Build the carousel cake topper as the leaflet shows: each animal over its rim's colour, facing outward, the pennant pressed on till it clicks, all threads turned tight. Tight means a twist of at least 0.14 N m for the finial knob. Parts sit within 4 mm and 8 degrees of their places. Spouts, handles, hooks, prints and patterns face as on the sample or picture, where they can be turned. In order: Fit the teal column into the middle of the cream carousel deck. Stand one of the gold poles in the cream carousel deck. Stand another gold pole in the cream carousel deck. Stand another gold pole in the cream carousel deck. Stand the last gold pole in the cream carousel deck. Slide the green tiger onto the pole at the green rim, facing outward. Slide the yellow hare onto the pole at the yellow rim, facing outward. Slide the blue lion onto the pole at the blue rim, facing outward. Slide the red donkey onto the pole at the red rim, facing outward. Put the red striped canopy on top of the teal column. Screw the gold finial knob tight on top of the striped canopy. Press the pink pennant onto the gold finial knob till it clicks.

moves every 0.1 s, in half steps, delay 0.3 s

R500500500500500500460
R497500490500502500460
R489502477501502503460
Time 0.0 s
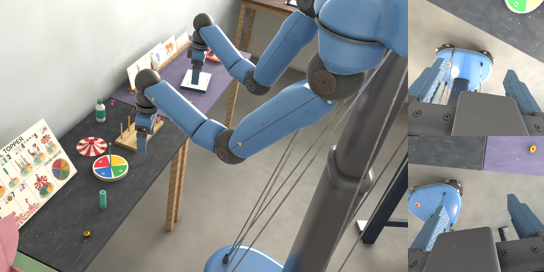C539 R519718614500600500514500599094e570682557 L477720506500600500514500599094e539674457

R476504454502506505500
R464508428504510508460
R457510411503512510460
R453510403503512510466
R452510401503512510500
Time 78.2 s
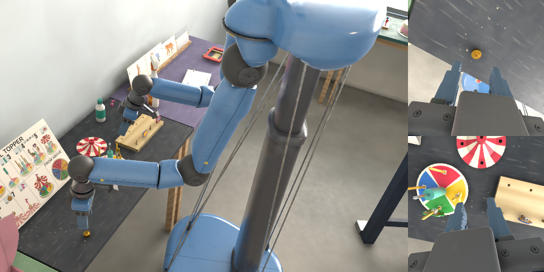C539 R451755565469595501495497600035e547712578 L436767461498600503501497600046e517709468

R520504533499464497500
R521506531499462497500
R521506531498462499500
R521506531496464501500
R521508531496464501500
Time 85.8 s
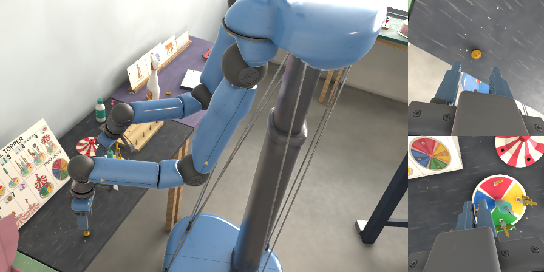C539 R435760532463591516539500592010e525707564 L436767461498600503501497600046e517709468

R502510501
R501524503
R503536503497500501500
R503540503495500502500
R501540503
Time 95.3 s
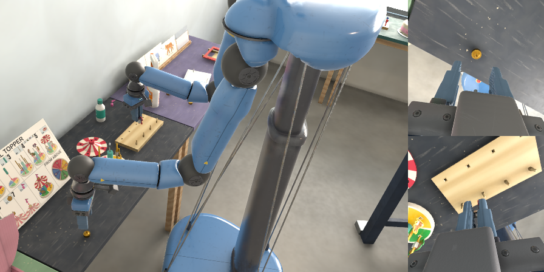C539 R461760589503600506561493579010e538711579 L436767461498600503501497600046e517709468

R479492469490464503500
R479494469492464506500
R479494469492466506500
R479492469492466506500
R479492469492464506500
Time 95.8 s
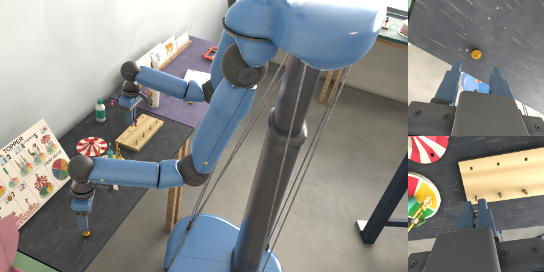C539 R455758580499600498532503595010e534710578 L436767461498600503501497600046e517709468

R481494470492464506500
R481494470493466508500
R479494469493466508500
R479494469493466508500
R479494469493466508500
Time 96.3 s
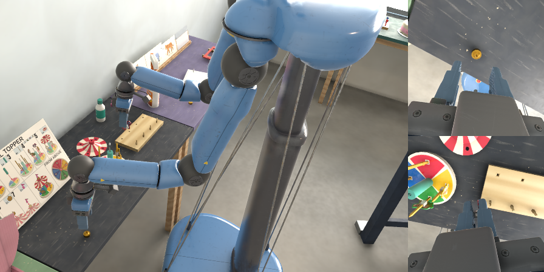C539 R449756572496599489498511599010e531710578 L436767461498600503501497600046e517709468

R478494471494466511500
R479494469494466511500
R479494469494464511500
R479494469494466511500
R479494469496466511500
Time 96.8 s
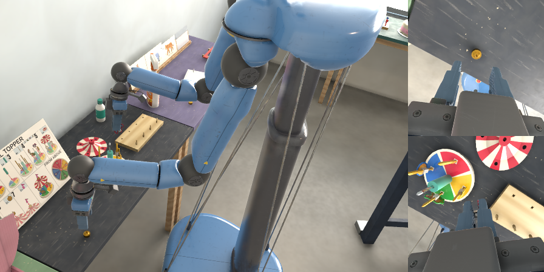C539 R443755563492598481465515592010e527709577 L436767461498600503501497600046e517709468

R479496469495466513500
R479496469495466513500
R479496469495466513500
R479496469495468513500
R479498469495468515500
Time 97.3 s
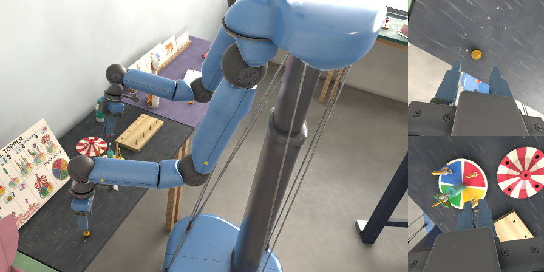C539 R437753555489596474435513575010e523708576 L436767461498600503501497600046e517709468

R481500470495468515500
R480502472497468516500
R483504475497472514500
R489506483499480510500
R494508492499486508500
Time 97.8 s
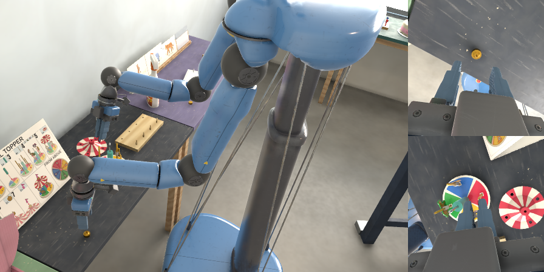C539 R431753546485593466413505550010e519707575 L436767461498600503501497600046e517709468

hold
R500502500
hold
hold
R500508500
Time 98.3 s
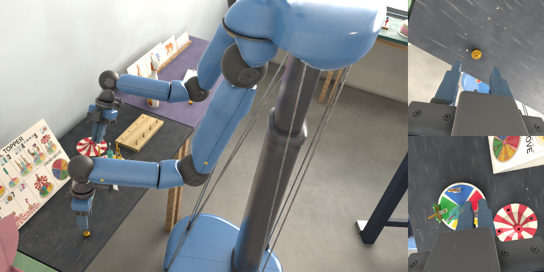C539 R430755544484591463408500540010e519707575 L436767461498600503501497600046e517709468

R500518500498498499500
R500522500
R499520502
hold
R502502501
hold
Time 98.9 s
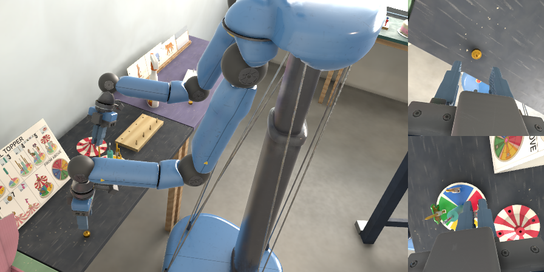C539 R429759544484591462408500539010e518706575 L436767461498600503501497600046e517709468

hold
R501512498
R503524499501500503500
R504534499
R504540499501500503500
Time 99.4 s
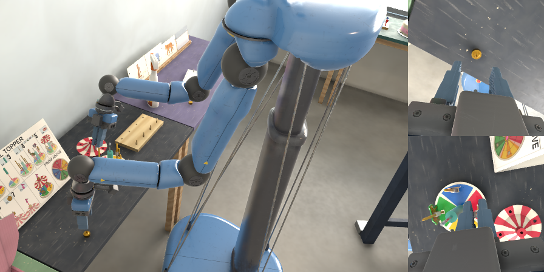C539 R430761544484591462408500539010e518706575 L436767461498600503501497600046e517709468

R503540499501500503500
R500536500
R499526502
R499516502500500500510
R498508499500500500503
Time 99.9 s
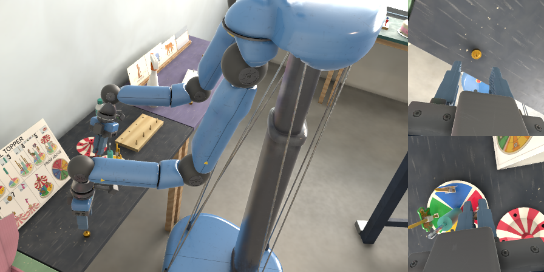C539 R430771544482591463408498539010e519707575 L436767461498600503501497600046e517709468

R500504500
hold
hold
hold
hold
